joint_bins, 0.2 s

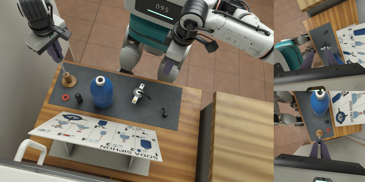R joints 127 59 -112 107 -69 94 -32, 417 -297 218, 0 0 -100, 98 -22 0, 10. L joints 122 34 -85 118 124 -96 -6, 306 100 277, 0 0 -100, 100 -5 0, 48. Torso joints 306. Base. Camera 719 73 931, -38 -6 -92, -37 92 10

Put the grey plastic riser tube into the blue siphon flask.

130 127 130 125 131 132 128 1 128 128 128 128 128 128 128 96 128 128 128 128
